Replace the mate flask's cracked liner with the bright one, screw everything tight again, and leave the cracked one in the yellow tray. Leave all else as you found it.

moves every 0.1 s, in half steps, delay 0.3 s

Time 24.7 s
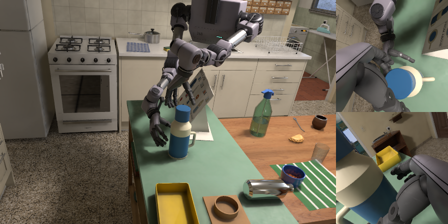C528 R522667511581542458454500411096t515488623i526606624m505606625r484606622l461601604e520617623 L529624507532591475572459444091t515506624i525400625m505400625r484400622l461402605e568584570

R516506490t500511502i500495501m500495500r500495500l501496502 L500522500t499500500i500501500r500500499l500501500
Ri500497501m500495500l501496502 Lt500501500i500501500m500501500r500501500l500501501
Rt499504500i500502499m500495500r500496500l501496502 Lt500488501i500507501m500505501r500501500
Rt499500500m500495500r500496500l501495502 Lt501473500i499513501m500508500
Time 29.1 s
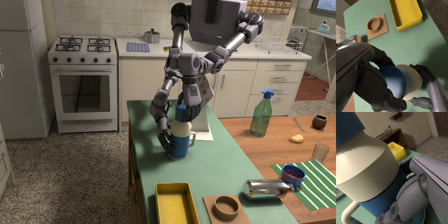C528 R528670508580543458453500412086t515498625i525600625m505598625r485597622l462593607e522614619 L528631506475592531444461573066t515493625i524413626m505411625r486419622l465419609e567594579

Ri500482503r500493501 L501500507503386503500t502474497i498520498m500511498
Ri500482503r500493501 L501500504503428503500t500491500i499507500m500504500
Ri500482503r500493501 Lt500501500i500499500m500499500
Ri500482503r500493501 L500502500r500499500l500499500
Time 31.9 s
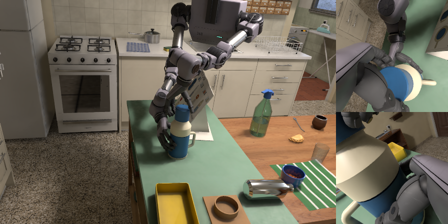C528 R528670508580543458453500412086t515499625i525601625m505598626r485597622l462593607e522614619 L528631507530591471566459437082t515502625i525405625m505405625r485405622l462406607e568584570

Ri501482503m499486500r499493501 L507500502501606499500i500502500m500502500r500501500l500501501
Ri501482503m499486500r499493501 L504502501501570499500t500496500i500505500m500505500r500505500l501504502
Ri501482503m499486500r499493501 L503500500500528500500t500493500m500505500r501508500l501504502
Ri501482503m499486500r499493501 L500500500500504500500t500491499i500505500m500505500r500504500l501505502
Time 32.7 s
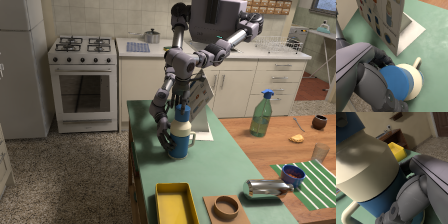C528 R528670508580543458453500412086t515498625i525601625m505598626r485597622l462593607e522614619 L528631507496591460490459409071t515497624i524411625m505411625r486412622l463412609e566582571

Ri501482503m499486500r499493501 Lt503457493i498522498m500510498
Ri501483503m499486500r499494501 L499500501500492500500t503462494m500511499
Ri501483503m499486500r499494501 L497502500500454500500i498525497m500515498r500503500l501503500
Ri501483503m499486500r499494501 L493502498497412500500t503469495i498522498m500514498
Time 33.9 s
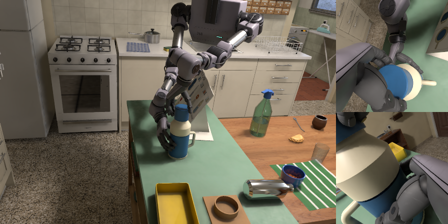C528 R528670508580542458453500412086t515499625i525601625m505598626r485598623l462593607e521614619 L528631507538592487586460469066t515493624i524412625m505412625r486419622l465418609e569586570

Ri501483503m499486500r499494500 L504500493497386497500t502480499i499515500
Rt503543496i501483503m499486500r499494500 L506500494500386497500i499516499
Ri501483503m499486500r499494500 L506500494500386497500t502479498
Ri501483503m499486500r499493501 L507500496500386497500t502478498
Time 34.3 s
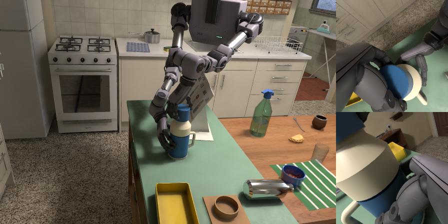C528 R528670508580542458453501412086t515499625i525601625m505598626r485598623l462593607e521613619 L528631506535592519581460543067t515493624i524412625m505412625r486419622l465418609e570592574

Ri501483503m499486500r499493501 L509500497501386499500m500509499
Ri501483503m499486500r499493501 L508500500501386499500t502479498
Ri502483503m499486500r499493501 L508500503503384497500t502481499
Ri502483503m499486500r499493501 L507500504504384499500
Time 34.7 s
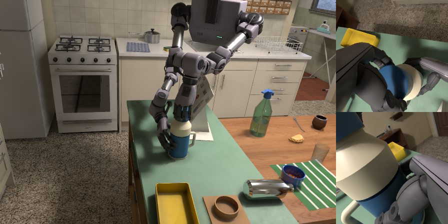C528 R528670508580542458453501412086t516499625i525601625m505598626r485597622l462593607e522613619 L529631506510592538525461588066t515493624i524412625m505412625r486419622l465418609e569595577

Ri502483503m499486500r499493501 L507500504503386500500t502483500i499514500
Ri502483503m499486500r499493501 L507500504503392500500t501487500i499511500m500506500
Ri502483503m499486500r499493501 L503500506503430500500t500495500i500503500m500502500
Ri502483503m499486500r499493501 Lt500499500i500499500m500499500
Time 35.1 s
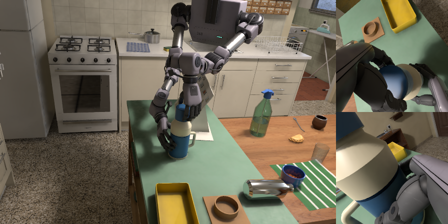C528 R528670508580543458453500412086t515498625i525601625m505598626r485597622l462593607e522614619 L529631506479592534453460579067t515494624i524412625m505412625r486419622l465418609e568595579

Ri502483503m499486500r499493501 Lt500499500r500499500l500499500
Ri502483503m499486500r499493501 L499500499503506500500t501500500i500499500m500499500r500498500l500498500
Rt502543496i502484503m499486500r499493501 L497500497503544500500t501500500m500499500
Ri502484503m499486500r499493501 L494500494501586501500t500502500i500497500m500497500r500496500l499497500
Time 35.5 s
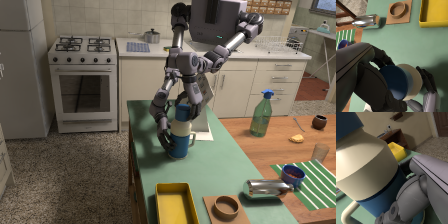C528 R528670508580543458453500412086t515498625i525601625m505598626r485597622l462593607e522614619 L529631507470592526431460561070t515496624i524410625m505410625r486419622l465418609e567594579

Ri502484503m499486500r499493501 L492500494501610501500t499507500i501494500m500493500r499491500l498492499
Ri502483503m499486500r499493501 L492500497500614500500t499507500m500494500r499488500l498490498
Ri502483503m499486500r499493501 L492498497499614501500i500498500m500497500
Ri502483503m499486500r499493501 L492500500499614501500t500501500
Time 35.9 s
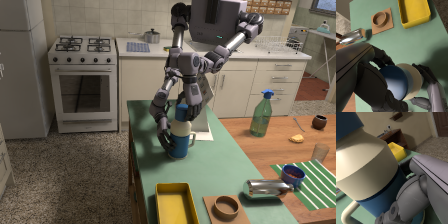C528 R528670508580543458453500412086t515498625i525601625m505598626r485597622l462593607e522614619 L529631506487591539469459586077t515499624i525407625m505407625r486413622l464413609e568594578

Ri502484503m499486500r499493501 L493500501500614500500t500499500m500501500
Ri502484503m499486500r499493501 L493500504500614500500t500498500
Ri502484503m499486500r499493501 L494500506501616501500
Ri502484503m499486500r499493501 L496500507501616501500
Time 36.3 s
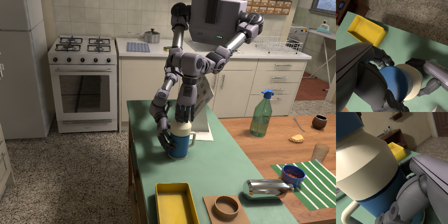C528 R528670508580543458453500412086t515499625i525601625m505598626r485597622l462593607e522614619 L528631506519591536541459582084t515503624i525404625m505404625r485405622l462407608e569594576

Ri502484503m499486500r499493501 L497500508500616500500
Ri502484503m499486500r499493501 L498500510500614500500
Ri502484503m498486500r499493501 L500500508500616500500
Ri502484503m498486500r499493501 L503500506501616501500
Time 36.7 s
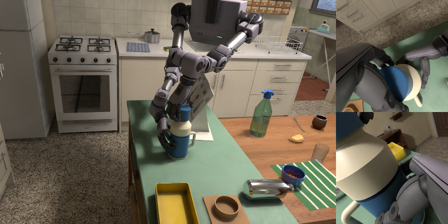C528 R528670508580543458453500412086t515498625i525601625m505598626r485597622l462593607e522614619 L528631507540591511588459525082t515502624i525404625m505404625r485405622l462407608e569590573

Ri502484503m498486500r499494501 L504500507501614501500
Ri502484503m498486500r499493501 L506498506500614500500
Ri502484503m498486500r499493501 L506498506500614500500
Ri502484503m498486500r499493501 L507500504500614500500
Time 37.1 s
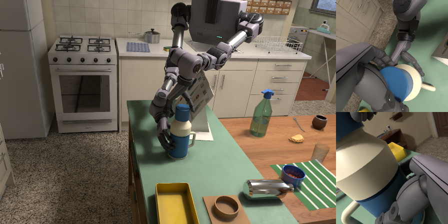C528 R528670508580543458453500412086t515499625i525601625m505598626r485598622l462593607e522614619 L528631507535591479578459453082t515502624i525404625m505404625r485405622l462407608e568586570

Ri502484503m498486500r498494501 L508500503500614500500
Ri502484503m498486500r498494501 L507500502500606500500t500498500i500503500m500502500r500501500l500502501
Ri503484503m498486500r498494501 L504500501501570499500t500494500i499506500m500505500r500504500l501505502
Ri503484503m498486500r498494501 Li499506500m500505500r501508500
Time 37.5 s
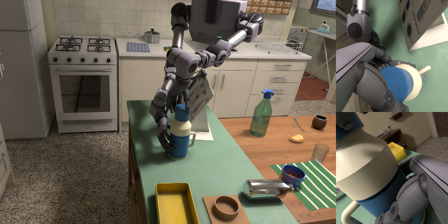C528 R528670508580543458453500412086t515499625i525601625m505598626r485598623l462593607e522614619 L529631507508591460519459411082t515502624i525404625m505404625r485405622l462407608e567583570

Ri503484503m498486500r498494501 L500500500500504500500t500499500i499506500m500505500r500504500l501505501
Ri503484503m498486500r498494501 Lt500501500i500505500m500505500r500504500
Ri503484503m498486500r498494501 Lt500498500i500501500m500500501r500504500l501502500
Ri503484503m498486500r498494501 Lt500482500i499507500m500503500r501506500l500502500
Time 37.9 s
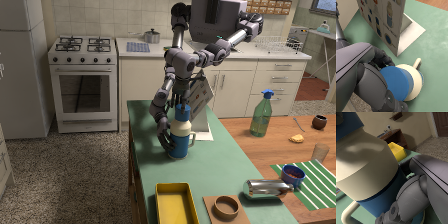C528 R528670508580543458453500412086t515499625i525601625m505598626r485598623l462593607e522614619 L529630507496591460490459409072t515498624i524411625m505410625r485411622l463413610e566582571

Ri503484503m498486500r498494501 Lt501466497i499515500m500506499
Ri503484503m498486500r498494501 Lt502457492i498522498m500511498
Ri503484503m498486500r498494501 L500502500500492500500t502464495i498521499m500510499
Ri503485502m498486500r498494501 L496502501499454499500t503468495i498522498m500512499r500502500l501503500
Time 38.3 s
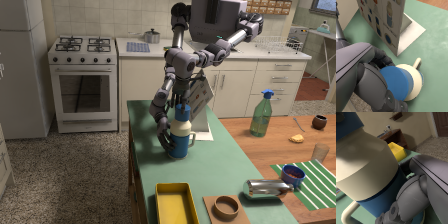C528 R528670508580543458453500412086t515498625i525601625m505598626r485598623l462593607e522614619 L529630507495591460490459409067t515494624i524413625m505411625r486416622l464416610e566582571

Ri503485502m498486500r498494501 L492502500499412499500t503475497i499517499m500510499
Ri503485502m498486500r498494501 L490502498497390500500t504479498i499515499
Rt503543496i503485503m498486500r498494501 L493502496497384500500t504482499i499513499m500508499
Ri503486503m498486500r498494501 L494502494497382500500t504485500i499512500
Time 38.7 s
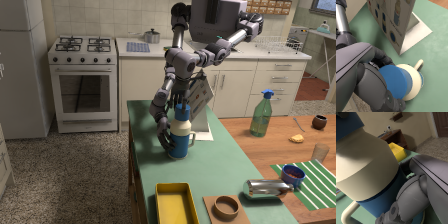C528 R528670508580542457453500412086t515499625i525600625m505598626r485598623l462593607e522614619 L528630508509592461518460410066t513492624i524412625m505411625r486418622l465419610e566581570

Ri503485503m498485500r498494501 L494502491497382500500t503486500i499511500m500507500
Ri503485503m498485500r498494501 L496502493497384500500i499512500m500506500
Ri503484503m498485500r498494501 L497500491497386500500t502480499i499513500m500507500
Ri503484503m498485500r498494501 L500500492497384500500t503477498i499515499
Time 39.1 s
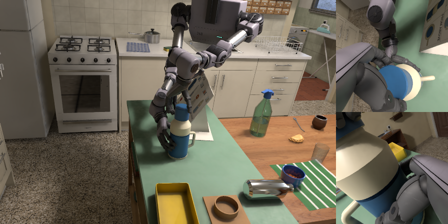C528 R528670508580543458453500412086t515499625i525601625m505599626r485598623l462593607e522614619 L528630507535591480578459452067t515494624i524413625m505412625r486418622l465419610e568585570

Ri503484503m498485500r498494501 L502502490499386499500t503476498m500508499
Ri503484503m498485500r498494501 L503502492499384499500i499516499
Ri503484503m498485500r498494501 L504502493500384497500t503478498i499515499
Ri503484503m498485500r498494501 L507502496500386497500t503479499
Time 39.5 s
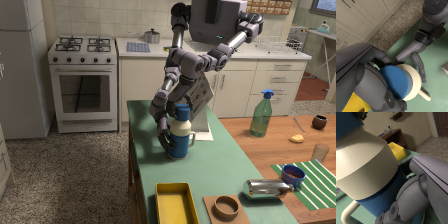C528 R528670508580542458453501412086t515499625i525601625m505599626r485598623l462593607e522614619 L528630507538592511588460524066t515493624i524413625m505411625r486418622l465419610e570590573

Ri503484503m498485500r498494501 L509500494500386497500t503480499i499514500m500507500
Ri503484503m498485500r498494501 L509502497500384497500t502481499
Ri503484503m498485500r498494501 L508502500501384499500
Ri503484503m498485500r498494501 L508502503503386497500i499514499
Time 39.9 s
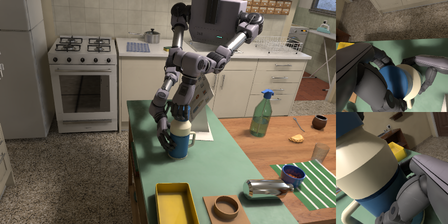C528 R528670508580543458453501412086t515499625i525601625m505599626r485598623l462593607e522613619 L528630506518592536543460581067t515494624i524413625m505412625r486418622l465419610e569594576

Ri503484503m498485500r498494501 L510502502504386499500t502479498i499515499m500508499
Ri503484503m498485500r498494501 L508502503504384499500
Ri503484503m498485500r498494501 L508502506503392500500t502484500i499511500m500506500
Ri503484503m498485500r498494501 L504502507503430500500t501494500i500504500m500502500
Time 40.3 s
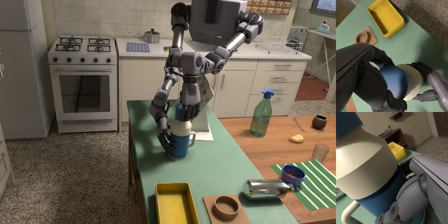C528 R528670508580543458453500412086t515499625i525601625m505599626r485598623l462593607e522614619 L529630506486592537470460587067t515494624i524413625m505411625r486418622l465419610e568595578

Ri503484503m498485500r498494501 Lt500501500i500499500m500499500
Ri503484503m498485500r498494501 L499502501504496499500r500499500l500499500
Ri503484503m498485500r498494501 L499502501503508500500t500499500
Ri503484503m498485500r498494501 L496500499503544500500t500499500m500499500
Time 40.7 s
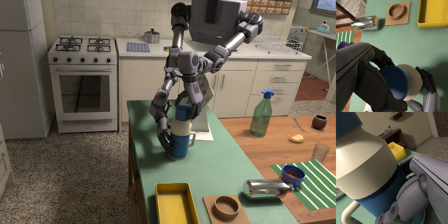C528 R528670508580543458453500412086t515499625i525601625m505599626r485598623l462593607e522614619 L529630506469592525431460561069t515495624i524412625m505411625r486418622l465419610e567594579

Ri503484503m498485500r498494501 L494500497501586501500t500501500i500498500m500497500r500497500l499497500
Ri503484503m498485500r498494501 L493500496500610500500t500503500i500496500m500495500r500496500l500498500
Ri503484503m498485500r498494501 L493502498499614501500i500496500r500496500
Ri503484503m498485500r498494501 L492498500492614500500i500498500m500499500l500499500
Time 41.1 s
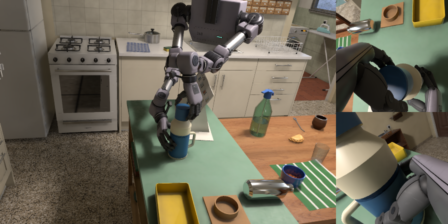C528 R528670508580543458453500412086t515499625i525601625m505599626r485598623l462593607e522614619 L529630506479591535452459577072t515496624i524410625m505409625r486417622l465417610e567594578

Ri503484503m498485500r498494501 L493498504483612503500m500502500r500497500l500498500
Ri503484503m498485500r498494501 L496500507479610507500i500501500m500502500r499494500l499495499
Ri503484503m498485500r498494501 L498500507479612512500
Ri503484503m498485500r498494501 L500500506481610515500
